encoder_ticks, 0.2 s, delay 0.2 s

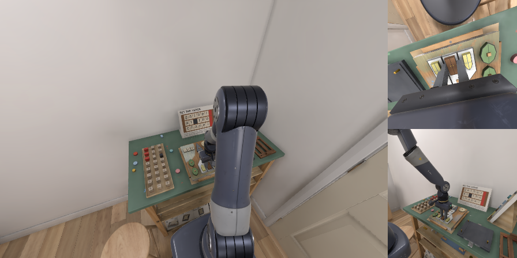R joints 18 31 109 0 40 162, 396 -110 50, 0 0 -100, 1 100 0, 23. Torso joints 517. Base. Camera 19 124 702, 71 -26 -65, -35 -94 0
2257,2399,3292,2052,2500,3889,23,517,0,0,2048

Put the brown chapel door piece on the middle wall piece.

2258,2394,3292,2052,2505,3888,33,517,0,0,2048
